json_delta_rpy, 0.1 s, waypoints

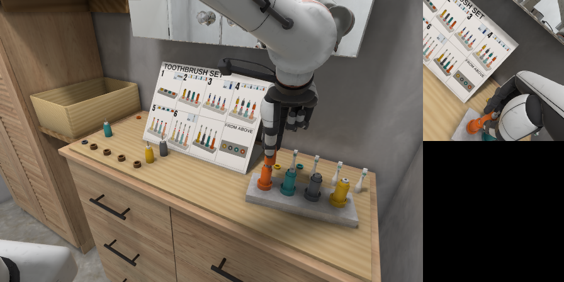R 433 -486 165, 0 0 -100, 98 -22 0, 13, tips 21 48 177, 35 79 179, 8 85 178, -15 61 80, -31 59 72. Camera -77 -392 455, 87 9 -49, 11 -99 2

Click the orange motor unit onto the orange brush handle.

{"arm": {"position": {"x": 0.7, "y": 0.9, "z": 0.1}, "rotation": {"roll": 0.0, "pitch": 0.1, "yaw": -0.1}, "grip": 0.00, "thumb": {"thumb_x": 1.6, "thumb_y": 13.8, "thumb_z": -3.9}, "index": {"index_x": -2.0, "index_y": -7.8, "index_z": -2.6}, "middle": {"middle_x": 0.5, "middle_y": -5.6, "middle_z": -2.9}, "ring": {"ring_x": -0.3, "ring_y": 0.5, "ring_z": -0.4}, "little": {"little_x": 1.2, "little_y": -1.0, "little_z": 0.8}}}
